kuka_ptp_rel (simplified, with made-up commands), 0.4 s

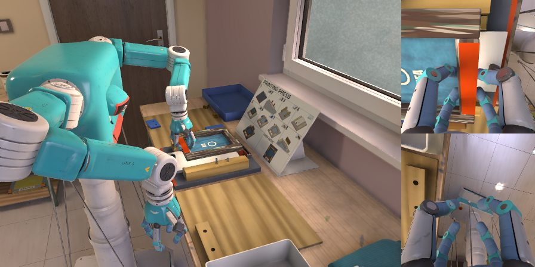R joints 72 106 -101 133 82 -57 -118, 272 -441 122, 0 0 -100, -94 34 0, 40, tips 0 -27 123, 27 0 123, 0 27 123, -27 0 123. L joints 78 26 -84 110 -107 82 -24, 344 35 97, 6 1 -100, -56 -83 -4, 33, tips 0 22 122, 24 0 122, 0 -24 123, -23 0 123. Torso joints 471. Base. Camera 321 -985 703, 8 87 -48, 99 -11 -3

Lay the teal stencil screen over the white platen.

R: PTP_REL {A1 2.79, A2 0.92, A3 -1.58, A4 0.50, A5 0.98, A6 -0.85, A7 -0.59}
R: GRIP(40.5)
L: PTP_REL {A1 -0.40, A2 -0.46, A3 -0.61, A4 -0.09, A5 -1.00, A6 -0.03, A7 0.97}
L: GRIP(17.7)
SET_torso({t1 -6.9})
